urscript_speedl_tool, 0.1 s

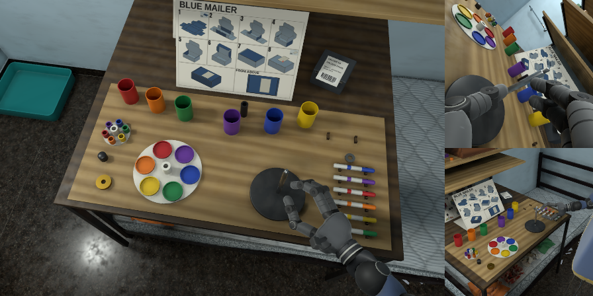R 181 865 289, -54 23 81, 40 -77 49, 34, tips 0 -29 177, 15 27 178, -15 27 178. Base. Camera 1797, -1 90 44, 100 1 0

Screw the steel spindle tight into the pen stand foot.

speedl(in_tool([0.012, 0.027, -0.017, 0.30, 0.07, -1.55]), a=5)
rq_move(198)
set_thumb([0.000, 0.000, 0.000])
set_index([0.000, 0.000, 0.000])
set_middle([0.000, 0.000, 0.000])
set_base([0.000, 0.000, 0.00])
